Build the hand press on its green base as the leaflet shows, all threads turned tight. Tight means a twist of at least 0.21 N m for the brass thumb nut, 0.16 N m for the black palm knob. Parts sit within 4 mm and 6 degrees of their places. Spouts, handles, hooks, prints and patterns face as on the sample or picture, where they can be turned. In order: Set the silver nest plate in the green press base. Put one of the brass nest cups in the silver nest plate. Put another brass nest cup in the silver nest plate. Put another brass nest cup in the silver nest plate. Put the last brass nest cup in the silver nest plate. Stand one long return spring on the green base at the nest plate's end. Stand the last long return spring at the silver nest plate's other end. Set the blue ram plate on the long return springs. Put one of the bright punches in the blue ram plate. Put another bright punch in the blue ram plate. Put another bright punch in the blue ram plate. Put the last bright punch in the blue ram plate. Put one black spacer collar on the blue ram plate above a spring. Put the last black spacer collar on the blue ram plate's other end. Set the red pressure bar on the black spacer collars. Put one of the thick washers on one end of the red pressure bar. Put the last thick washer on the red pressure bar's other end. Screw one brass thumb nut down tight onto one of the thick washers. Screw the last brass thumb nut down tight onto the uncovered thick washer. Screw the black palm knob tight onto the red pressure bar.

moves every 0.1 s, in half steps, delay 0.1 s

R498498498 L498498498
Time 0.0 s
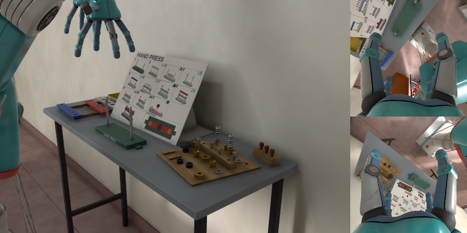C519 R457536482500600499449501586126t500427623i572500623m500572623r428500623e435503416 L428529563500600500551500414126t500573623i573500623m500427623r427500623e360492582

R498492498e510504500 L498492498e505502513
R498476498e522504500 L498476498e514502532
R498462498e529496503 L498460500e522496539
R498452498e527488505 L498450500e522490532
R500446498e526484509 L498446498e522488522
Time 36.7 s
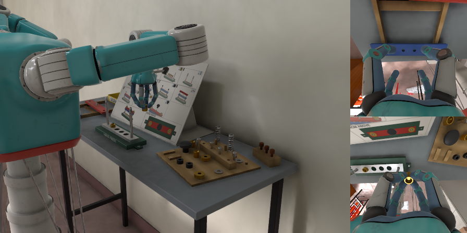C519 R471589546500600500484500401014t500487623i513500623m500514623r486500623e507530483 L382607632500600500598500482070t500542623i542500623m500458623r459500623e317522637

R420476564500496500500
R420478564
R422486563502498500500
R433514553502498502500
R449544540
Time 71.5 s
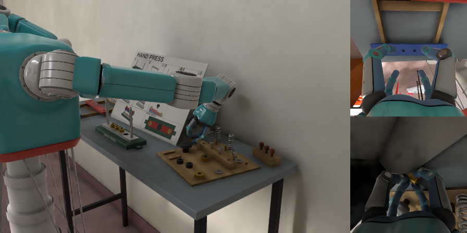C519 R515623549450587503554534423019t500487619i520500622m500519622r491500618e506562486 L382607632500600500598500482070t500542623i542500623m500458623r459500623e317522637

Rt500504498i485500493m500486494r505500498
Rt500511494i479500489m500479489r515500492
Rt500509495m500480489
Rr508500495
Rt500499501i484500492m500485493r501500500
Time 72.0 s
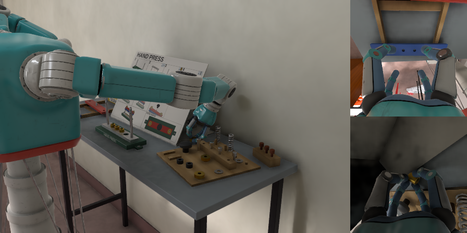C519 R515623549450587503554534423013t500491617i520500622m500518622r495500616e506562486 L382607632500600500598500482070t500542623i542500623m500458623r459500623e317522637

Rt500492504i493500497m500495498r492500504
Rt500490505i498500499m500499500r488500506
Rt500494503i494500498m500495498r492500504
Rt500504498i485500493m500486493r504500497
Rt500511494i479500489m500480489r514500491
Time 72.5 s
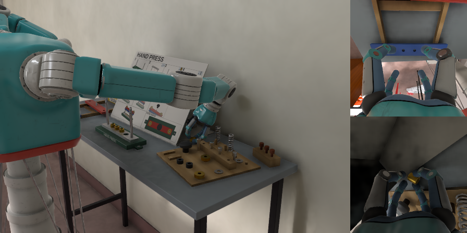C519 R515623549450587503554534423024t500483622i520500622m500519622r486500621e506562486 L382607632500600500598500482070t500542623i542500623m500458623r459500623e317522637

hold
Rt500505497r507500496
Rt500499501i484500492m500485493r500500501
Rt500492504i494500497m500495498r491500505
Rt500490505i498500499m500499500r488500506
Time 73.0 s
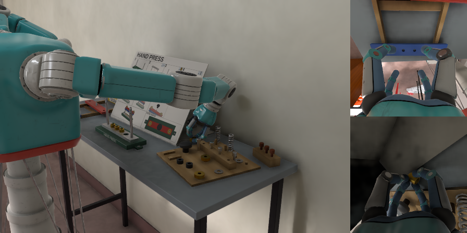C519 R515623549450587503554534423015t500490618i519500622m500518622r495500616e506562486 L382607632500600500598500482070t500542623i542500623m500458623r459500623e317522637

Rt500494503i494500498m500495498r492500504
Rt500504498i485500493m500486493r505500497
Rt500511494i479500489m500480489r514500492
hold
Rt500505497r507500496
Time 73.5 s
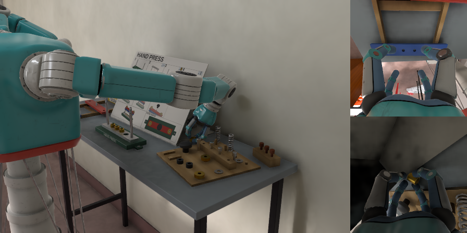C519 R515623549450587503554534423013t500491617i519500622m500518621r495500616e506562486 L382607632500600500598500482070t500542623i542500623m500458623r459500623e317522637

Rt500499501i484500492m500485493r501500500
Rt500492504i494500498m500495499r492500505
Rt500490504i498500499m500499500r488500506
Rt500494503i494500498m500495498r492500504
Rt500504498i485500493m500486493r504500497
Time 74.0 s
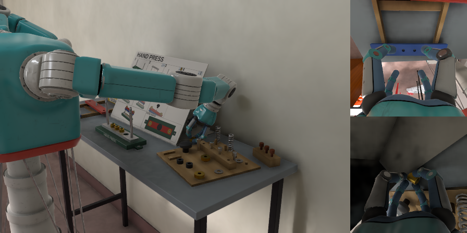C519 R515623549450587503554534423024t500483621i521500622m500520622r486500620e506562486 L382607632500600500598500482070t500542623i542500623m500458623r459500623e317522637

Rt500511495i479500489m500480489r514500492
Rt500509495
Rr507500496
Rt500499500i484500492m500485493r501500500
Rt500492504i494500498m500495498r492500505
